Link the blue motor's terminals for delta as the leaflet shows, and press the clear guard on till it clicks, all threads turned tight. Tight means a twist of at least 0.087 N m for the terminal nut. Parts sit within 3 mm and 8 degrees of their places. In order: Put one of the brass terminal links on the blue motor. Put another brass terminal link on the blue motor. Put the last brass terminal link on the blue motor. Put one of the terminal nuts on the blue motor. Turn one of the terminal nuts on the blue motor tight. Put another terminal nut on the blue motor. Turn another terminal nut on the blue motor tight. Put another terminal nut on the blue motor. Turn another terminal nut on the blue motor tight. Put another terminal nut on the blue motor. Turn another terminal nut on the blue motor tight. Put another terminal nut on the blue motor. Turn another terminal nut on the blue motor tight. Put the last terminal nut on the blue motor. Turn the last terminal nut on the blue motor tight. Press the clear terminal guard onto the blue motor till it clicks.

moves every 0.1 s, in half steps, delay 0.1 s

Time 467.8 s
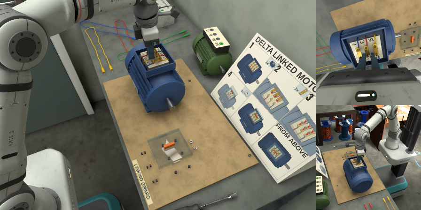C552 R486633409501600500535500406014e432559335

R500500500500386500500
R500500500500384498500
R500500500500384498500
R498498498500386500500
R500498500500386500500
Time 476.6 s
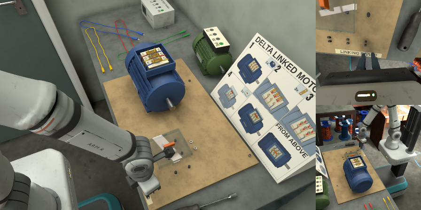C552 R482682310500600500558500418020e431547297

R494510500500502500500
R494510500
R496510500
R498510500
R500510500
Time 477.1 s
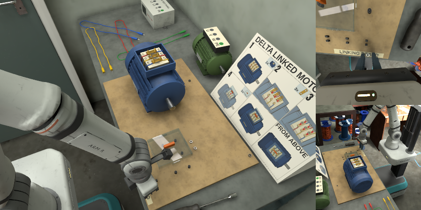C552 R480684310500600500557500418020e432547298

R500508500
R500506500
R500506500
R500506500
R500504500
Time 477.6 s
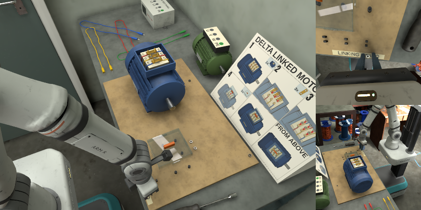C552 R480687310500600500557500418020e434548298

R500506500
R500500500
hold
hold
hold
hold
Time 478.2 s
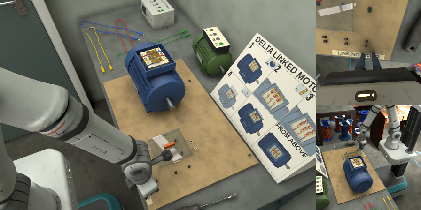C552 R480687310500600500557500418020e434548298

hold
R500500500500500500480
hold
hold
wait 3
R500494500
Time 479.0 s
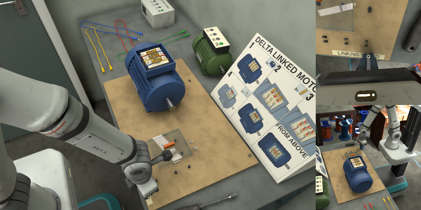C552 R480687310500600500557500418009e434548298

R498482500
R498466502500496500500
R501450508500490500500
R504438522500476500500
R505430542500458500500
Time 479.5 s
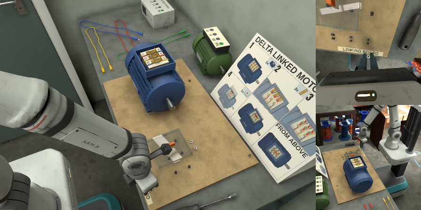C552 R480678311500600500562500421009e428546297

R506430560500442500500
R507434576500428500500
R510442586500422500500
R510448591500422502500
R511450593500422502500
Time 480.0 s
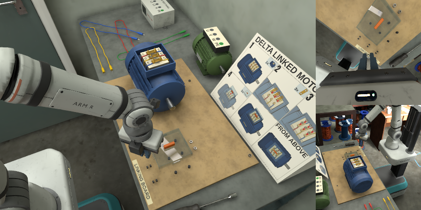C552 R483659333500600499598500480009e418543299

R511450593502422500500
R508452592502422500500
R508452592502422500500
R511452593502422500500
R510450591500422500500
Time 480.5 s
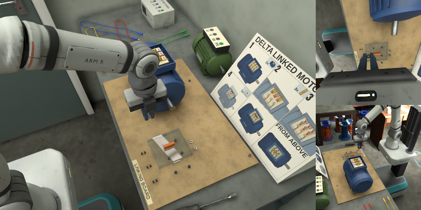C552 R486645358500600500586500552009e421545307

R510450591500422500500
R508452592502422500500
R508452592502422500500
R510452591500422500500
R510452591500422500500
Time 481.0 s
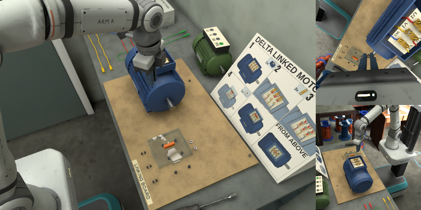C552 R489633381500600500535500594009e425548316

R510452591502422500500
R508460590502422500500
R508472584502422500500
R509494570502432500500
R506516552502446498500
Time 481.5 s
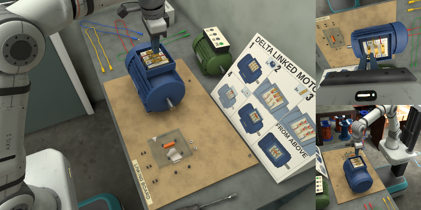C552 R492623407499600500457500590009e434559334

R504526532500464498500
R501526516
R500520506
R500514502
R500506500
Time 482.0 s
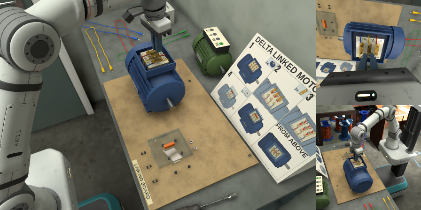C552 R492629411500600500444500583009e436562338

hold
R500500498
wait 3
R500502500
R500504502
R500508502
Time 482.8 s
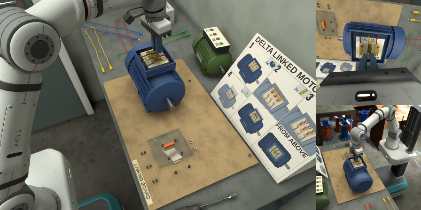C552 R492630411500600500444500583009e436562338

R498508500
R498508500
R500506500
R500508500
R500506500
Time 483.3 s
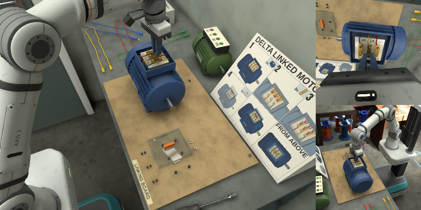C552 R492632412500600500444500583009e436562338

R500504498
R500504498
R500500500
R500500498
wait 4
R500500498500508500500
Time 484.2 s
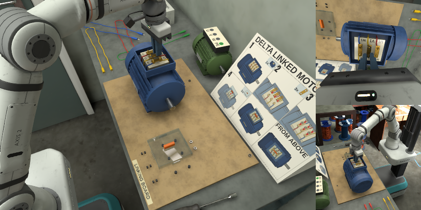C552 R492633412500600500444500583009e436562338

R500500498500548502500
R500500498500592502500
R500500498500612502500
R500500498500616500500
R500500498500616500500
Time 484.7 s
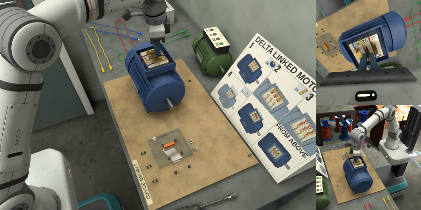C552 R492633412500600501509499600009e436562338

R500500498500616502500
R500500498500616502500
R500500498500616502500
R500500498498616502500
R500500498498616502500
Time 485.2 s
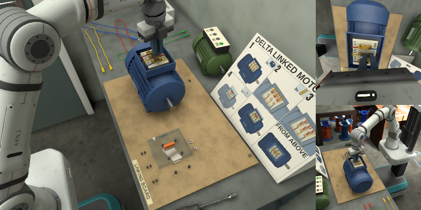C552 R492633412500600501588499547009e436562338

R500500498500616502500
R500500498500616502500
R500500498500616502500
R500500498500616502500
R500500498498616502500
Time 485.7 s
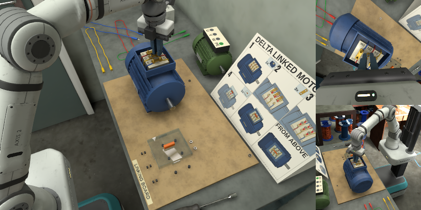C552 R492633412500600501575500434009e436562338

R500500498498616502500
R500500498500616502500
R500500498500616500500
R500500498500616500500
R500500498500614502500
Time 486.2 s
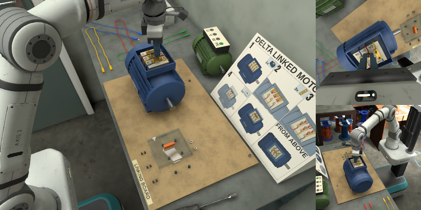C552 R492633412500600500486500401009e436562338

R500500498500614502500
R500500498500616502500
R500500498500616502500
R500500498498616500500
R500500498498616500500
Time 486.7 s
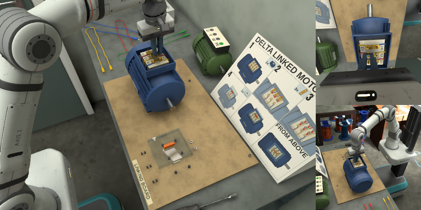C552 R492633412500600500406500467009e436562338

R500500498500608502500
R500500498500568500500
R500500498500524500500
hold
hold
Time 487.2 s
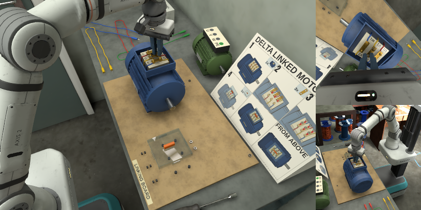C552 R492633412500600501408500540009e436562338

R500500498498498500510
R500500498498498500505
hold
hold
R500500500500474500500
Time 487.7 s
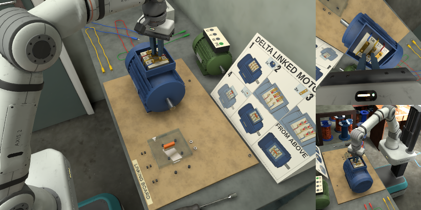C552 R492633411500600500408500540014e436562338

R500500500500428500500
R500498500500396500500
R500498500500386498500
R500500500502384498500
R500500500500384500500
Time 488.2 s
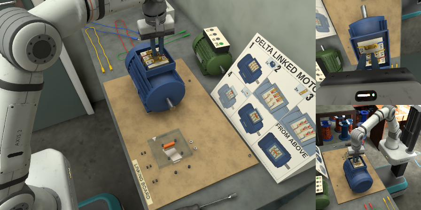C552 R492633411500600500412500452014e436562338

R500498500500386500500
R500500500500386500500
R500498498500386500500
R500500500500384498500
R500500500500384498500
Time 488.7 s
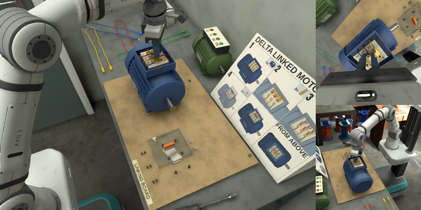C552 R493633411500600500501500400014e436562338

R498498500500386500500
R500498500500386500500
R500500500500384498500
R500500500500384498500
R500500500500386500500
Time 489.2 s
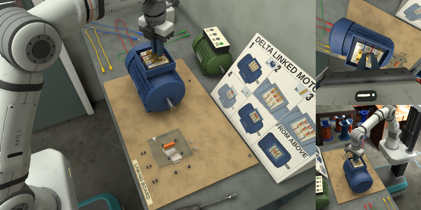C552 R492633411500600500584500446014e436562338

R500500500500386500500
R500498500500386498500
R498498500500384498500
R498500500500384498500
R500500500500386498500
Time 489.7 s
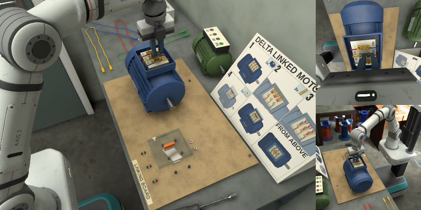C552 R492633412500600500581500559014e436562338

R500498498500386500500
R500498498500386500500
R500500500500386498500
R500500500500410498500
R500500500500456500500
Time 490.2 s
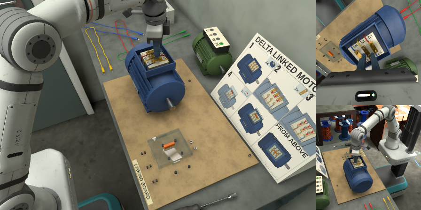C552 R492633411500600500499500600014e436562338

hold
hold
hold
R500498500500500500486
hold
hold
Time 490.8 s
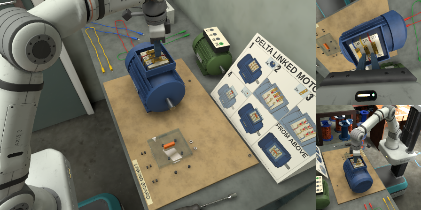C552 R492632412500600500488500599010e436562338

hold
R500500498500526500500
R500500498500574500500
R500500498500606502500
R500500498500614502500
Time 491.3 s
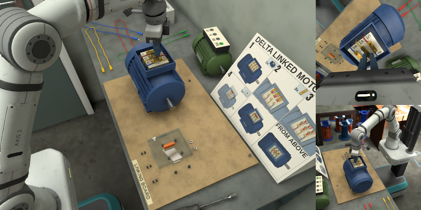C552 R492632412500600500524500597009e436562338

R500500498500614502500
R500500498500614500500
R500500498500614500500
R500500498500616502500
R500500498500616502500
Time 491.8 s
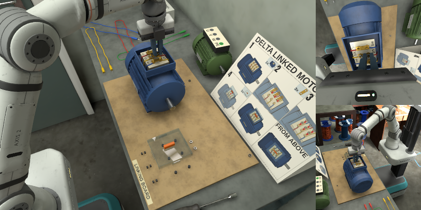C552 R492633412500600500597499524009e436562338

R500500500498614502500
R500500500498614502500
R502500500500616500500
R502500498500616500500
R502500498500616500500
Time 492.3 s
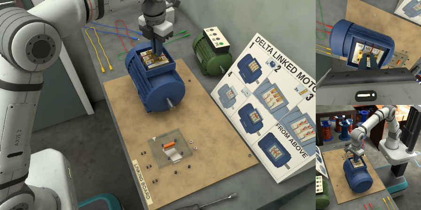C552 R492633412500600500557500418009e436562338

R502500498500616500500
R502500498500614500500
R502500498500614502500
R502500498500616502500
R502500498500616500500
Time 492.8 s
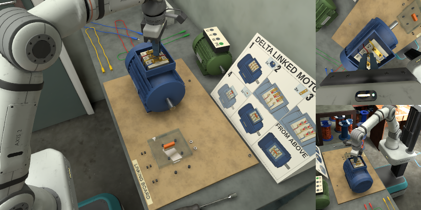C552 R492633412500600500463500407009e436562339

R502500498500614500500
R502500496500614500500
R502500496500616500500
R502502496498616502500
R500502496498616502500
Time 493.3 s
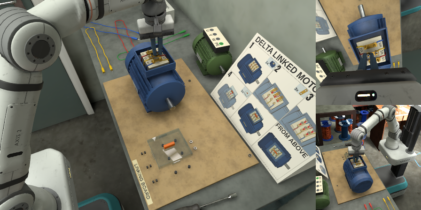C552 R492633412500600500400500501009e436562338

R500500496498588500500
R500500496498542500500
hold
hold
R500498498500500500500
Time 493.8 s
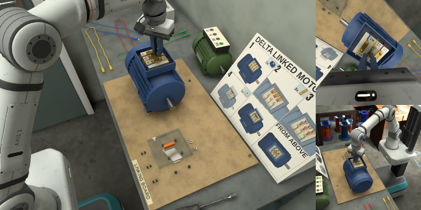C552 R492633412500600500409500541009e436562338

hold
hold
hold
R500500500500500500500
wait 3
R500500500500500500510
R500500500500500500505
hold
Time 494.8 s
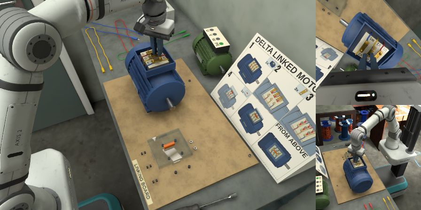C552 R492633412500600500409500541014e436562339

hold
hold
R500500498500468500500
R500500496500420500500
R500500498500392500500
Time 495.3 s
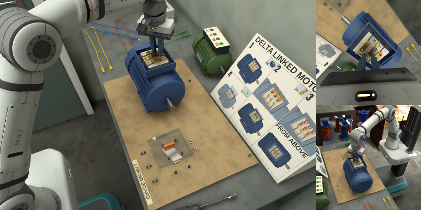C552 R492633412500600500403500524014e436562339

R500500500500386498500
R500500500500386498500
R498498498500386500500
R500498500500386500500
R500500500500384498500
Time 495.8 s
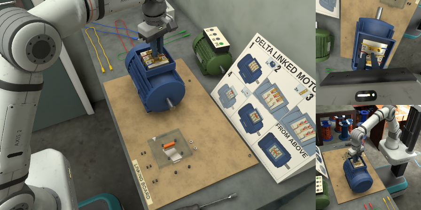C552 R492633411500600500441500419014e436562338

R500500500500384498500
R500500500500386500500
R500500500500386500500
R500500500500384500500
R498498498500384498500
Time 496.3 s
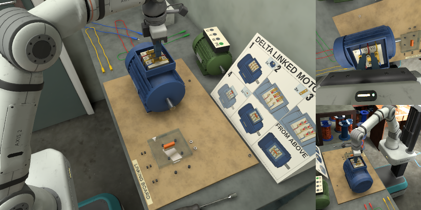C552 R493633411500600500535500406014e436562338

R500500500500386498500
R500500500500386498500
R500500500500386500500
R500498500500386500500
R500500500500384498500
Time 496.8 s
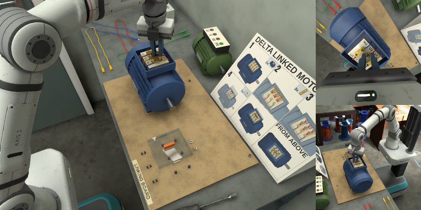C552 R492633411500600500599500487014e436562338

R500500500500384498500
R500498500500386498500
R500500500500386498500
R498500500500384500500
R498500500500384500500
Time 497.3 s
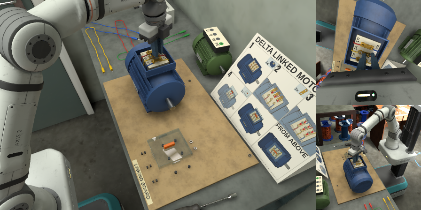C552 R492633412500600500557500582014e436562338

R500500498500386498500
R500500498500416498500
R500498500500462500500
hold
hold
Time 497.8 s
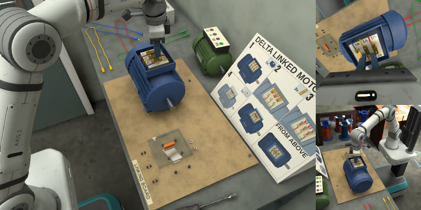C552 R492633411500600500489500599014e436562338

R500500500500500500486
hold
hold
hold
R500498498500502500500
R500498498500532500500
